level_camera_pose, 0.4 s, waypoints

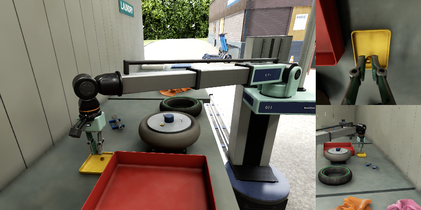R -224 363 532, 0 100 0, -99 0 11, 12. Base. Camera 429, -1 36 93, 100 3 0
R444591383500600500401500511012 B500500500

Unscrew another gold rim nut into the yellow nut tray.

R444602383500600500401500511000
